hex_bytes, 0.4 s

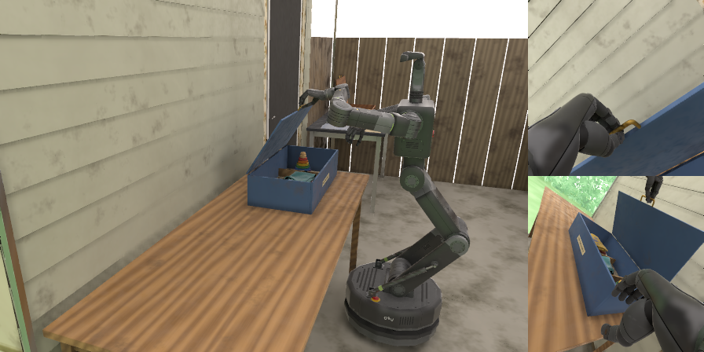R 559 600 2475, -31 93 -22, -76 -38 -53, 48, tips 15 15 125, 21 78 126, 4 79 126, -12 79 122, -27 82 109. L 208 331 2183, -60 77 22, 72 64 -27, 0, tips 16 -43 123, 19 -51 124, 4 -50 123, -13 -52 122, -28 -55 110. Base. Camera 1572, 0 31 95, 100 -1 0

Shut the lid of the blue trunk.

8008008008008008007FC8008008008008008008008008008008008008008008008018137FE800800800FFF7FC7F48007FF7E38158008008007FE80F8037FD8147FB800800800
